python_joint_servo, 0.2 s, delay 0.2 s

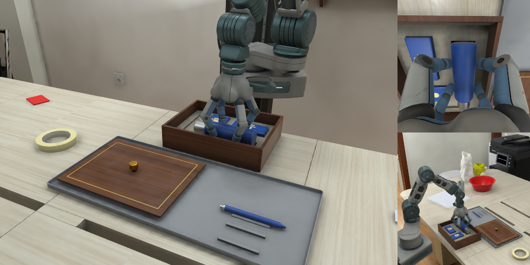R joints -46 77 23 115 -1 41 35, 490 -65 67, 3 -1 -100, 42 -91 2, 67, tips 0 -43 156, 44 0 157, 0 44 157, -43 0 157. Torso joints 534. Base. Camera 1268 -64 465, -88 -9 -46, -11 99 1
arm.servo_j([-0.797, 1.336, 0.393, 2.000, -0.011, 0.714, 0.603])
arm.gripper.move(0.067)
arm.move_thumb(0.000, -0.043, 0.156)
arm.move_index(0.044, 0.000, 0.157)
arm.move_middle(0.000, 0.044, 0.157)
arm.move_ring(-0.043, 0.000, 0.157)
torso.move(0.534)
base.move(0.000, 0.000, 0.000)

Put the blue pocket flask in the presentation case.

arm.servo_j([-0.818, 1.357, 0.424, 1.993, -0.010, 0.690, 0.601])
arm.gripper.move(0.053)
arm.move_thumb(0.000, -0.025, 0.151)
arm.move_index(0.014, 0.000, 0.146)
arm.move_middle(0.000, 0.014, 0.146)
arm.move_ring(-0.013, 0.000, 0.146)
